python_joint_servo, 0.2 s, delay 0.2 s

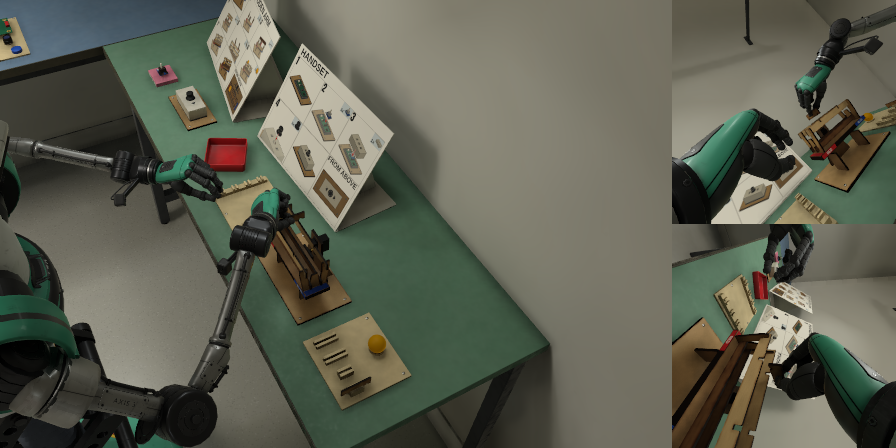R joints 46 22 -42 97 48 -50 -57, 594 16 188, 74 9 -67, 2 99 15, 0, tips 15 39 124, 16 53 126, 7 45 63, -10 43 57, -22 42 52. L joints 0 68 -23 115 30 17 27, 486 186 158, 64 -53 -56, -43 37 -83, 14, tips 15 -32 124, 24 -61 126, 7 -62 126, -10 -41 66, -21 -39 59. Torso joints 326. Base. Camera 183 -857 1266, 35 56 -75, 87 -49 4
right.servo_j([0.797, 0.391, -0.730, 1.699, 0.845, -0.874, -0.988])
right.gripper.move(0.000)
right.move_thumb(0.015, 0.039, 0.124)
right.move_index(0.016, 0.053, 0.126)
right.move_middle(0.007, 0.045, 0.063)
right.move_ring(-0.010, 0.043, 0.057)
right.move_little(-0.022, 0.042, 0.052)
left.servo_j([-0.003, 1.180, -0.398, 2.006, 0.530, 0.291, 0.463])
left.gripper.move(0.014)
left.move_thumb(0.015, -0.032, 0.124)
left.move_index(0.024, -0.061, 0.126)
left.move_middle(0.007, -0.062, 0.126)
left.move_ring(-0.010, -0.041, 0.066)
left.move_little(-0.021, -0.039, 0.059)
torso.move(0.326)
base.move(0.000, 0.000, 0.000)

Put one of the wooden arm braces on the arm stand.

right.servo_j([0.799, 0.363, -0.746, 1.681, 0.817, -0.863, -0.977])
right.move_thumb(0.017, 0.043, 0.123)
right.move_index(0.017, 0.048, 0.125)
right.move_middle(0.007, 0.044, 0.065)
left.servo_j([-0.002, 1.181, -0.399, 2.005, 0.530, 0.293, 0.465])
left.move_ring(-0.010, -0.041, 0.065)
